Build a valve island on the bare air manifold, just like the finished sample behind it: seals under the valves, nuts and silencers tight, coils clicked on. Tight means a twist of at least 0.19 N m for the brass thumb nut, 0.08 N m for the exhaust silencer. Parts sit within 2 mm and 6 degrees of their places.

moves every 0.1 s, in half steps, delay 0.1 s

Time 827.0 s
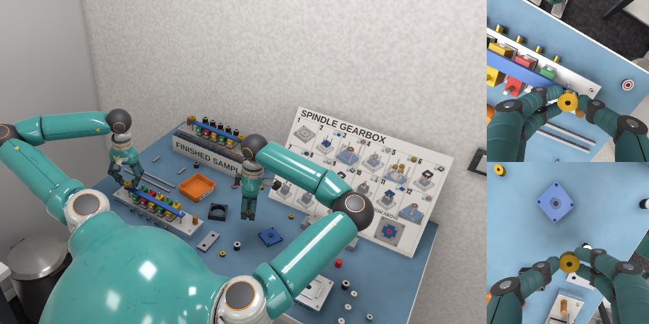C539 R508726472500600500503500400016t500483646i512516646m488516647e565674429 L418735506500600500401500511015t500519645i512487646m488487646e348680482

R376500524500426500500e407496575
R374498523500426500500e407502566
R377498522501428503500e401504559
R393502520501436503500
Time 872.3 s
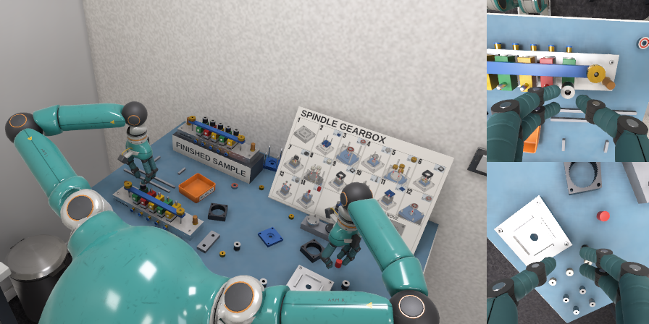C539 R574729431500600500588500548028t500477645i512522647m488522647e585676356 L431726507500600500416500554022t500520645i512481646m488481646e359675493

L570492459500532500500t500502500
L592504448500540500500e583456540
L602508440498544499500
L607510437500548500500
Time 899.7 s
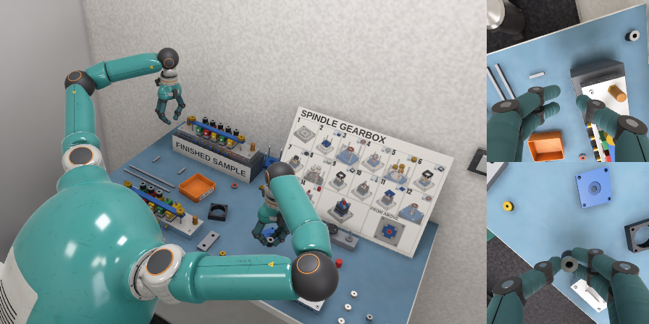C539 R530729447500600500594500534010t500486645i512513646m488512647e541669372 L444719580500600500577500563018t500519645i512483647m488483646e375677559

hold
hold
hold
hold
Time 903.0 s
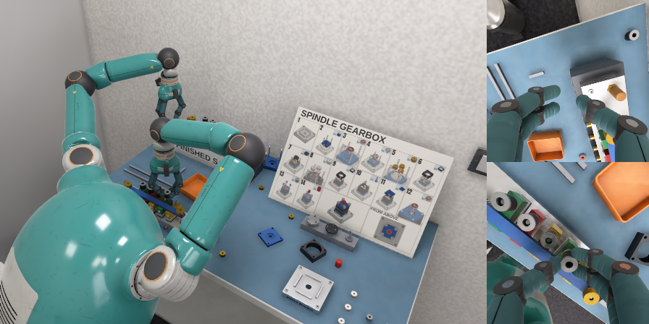C539 R451733494500600500597500524009t500485646i512512646m488512647e508654448 L445719580500600500577500563018t500519645i512483647m488483646e375677559

R500510500
R500510500
R500510500
R500510500
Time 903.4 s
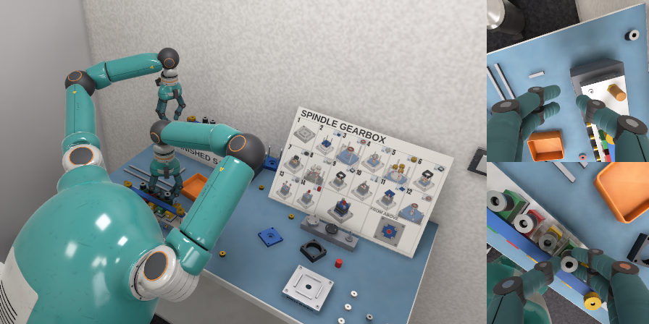C539 R451735494500600500597500524009t500485646i512512646m488512647e508655449 L445718580500600500577500563018t500519645i512483647m488483646e375677559

R500510500
R500510500
R500510500
R500500500
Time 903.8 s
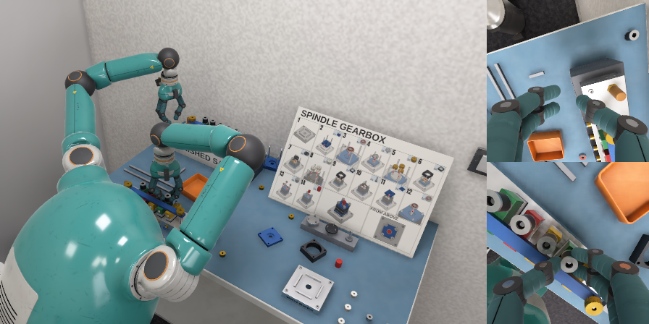C539 R451736494500600500597500524009t500486646i512512646m488512647e508656449 L445718580500600500577500563018t500519645i512483647m488483646e375677559

hold
hold
hold
hold
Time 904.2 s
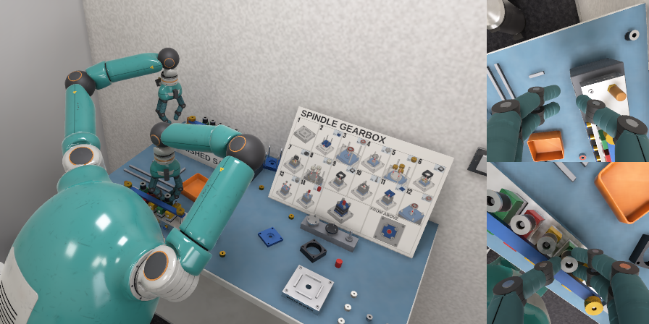C539 R451736494500600500597500524009t500485646i512512646m488512647e508656449 L445719580500600500577500563018t500519645i512483647m488483646e375677559

hold
R500506500
R500510500t500519491i500486494m500484493
R501514498t500522489i500483492m500482491
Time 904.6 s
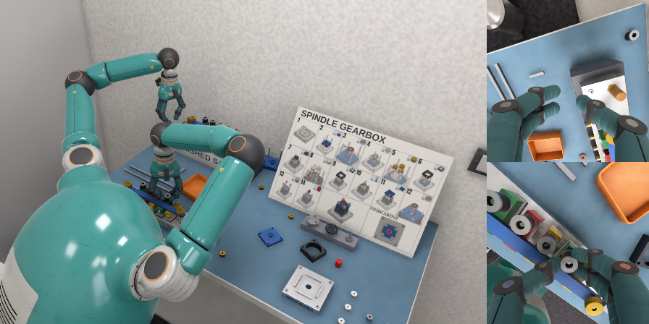C539 R451736494500600501597500524009t500486645i512512646m488511647e508656449 L445718580500600500577500563018t500519645i512483647m488483646e375677559

R501518498t500522489
hold
Rm500483493
hold
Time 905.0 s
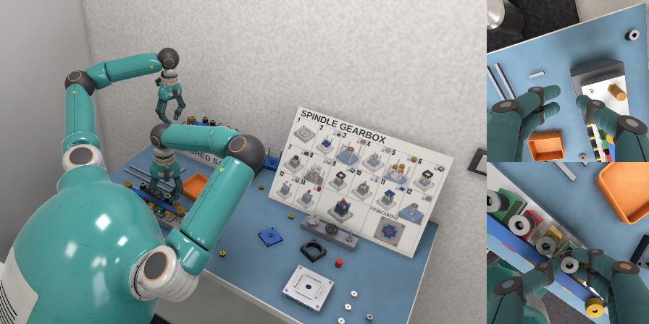C539 R451737494500600501597500523008t500487645i512512646m488511646e508656449 L444719580500600500577500563018t500519645i512483647m488483646e375677559

hold
R500508500t500526486i500480491m500479490
R500502500t500521490i500484494m500483493
Rt500507497i500494498m500494498
Rt500499500i500501500m500501500
Rt500498500i500502500m500502500
Rt500497500i500503500m500502500
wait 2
Rt500497501
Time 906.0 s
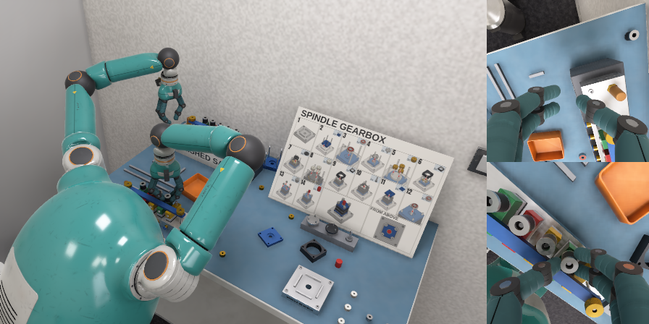C539 R451737494500600500597500524013t500485644i512516646m488514647e508657450 L445718580500600500577500563018t500519645i512483647m488483646e375677559

R501496498m500501499 L500500504500496500500t500504500i500496500m500496500
R501466498t500496501 L508500529497476497500
R503436497 L517500554495452496500i500496500
R517432494t500499500m500502500 L522502574494434493500
R539450490m500502501 L523506587496422490500
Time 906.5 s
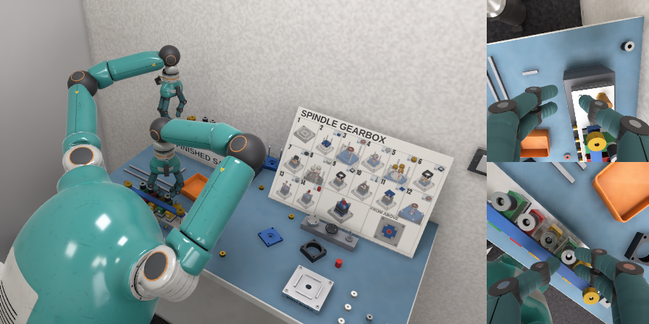C539 R452730494500600500597500524017t500482645i512516646m488515646e508654447 L446718586502600498565500576025t500522645i512479647m488480646e378678560

R570478481i500501500e547494452 L526514592496420488500
R600502471e568506439 L526522592498420488500
R620514464e579518426 L527538588500420489500
R630518462e580528420 L526554581502426490500
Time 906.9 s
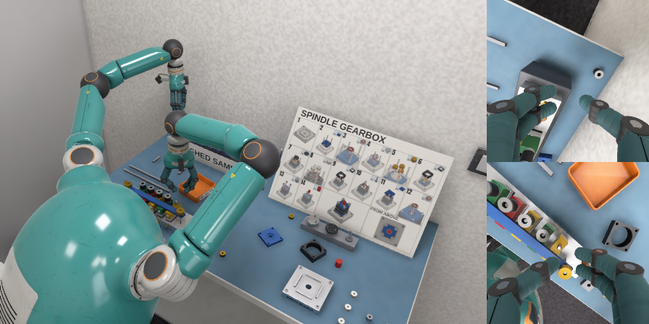C539 R469724489500600501597500524018t500482645i512517646m488517647e523654433 L452722607512599499504500600026t500523645i512478647m488479646e390680562

R630518462e570530416 L517568561503446493500
R623516463498500499500e559528418 L509576538503466493500
R601514467e542526433 L504576517501484496500
R578510477e526518452 L500568504
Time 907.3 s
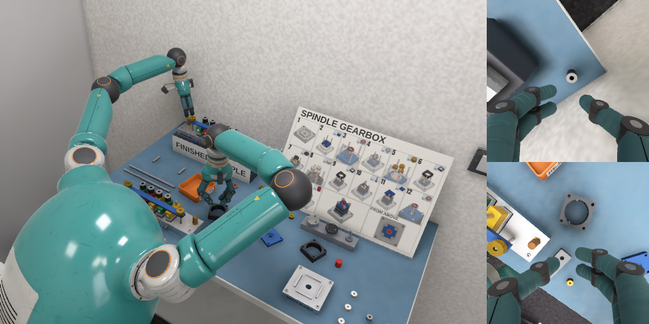C539 R496728481499600500597500524018t500482645i512517646m488517647e536660415 L456737619516599505469500595026t500523645i512478647m488479646e393686564

R544506487t500500501 L500542500
L499514502
hold
hold
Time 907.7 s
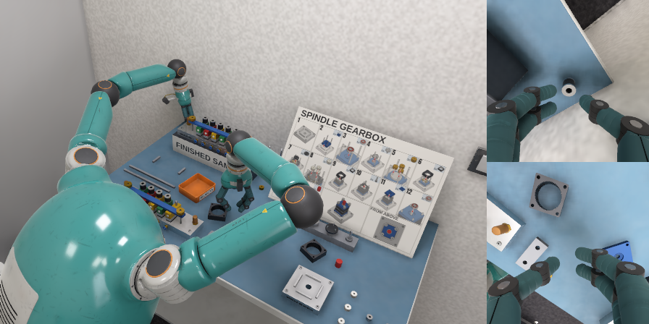C539 R504729479500600500597500524018t500481646i512517646m488517647e538661412 L456745619516599505468500595026t500523645i512478647m488479646e393688564

hold
hold
L499514502
L500530506
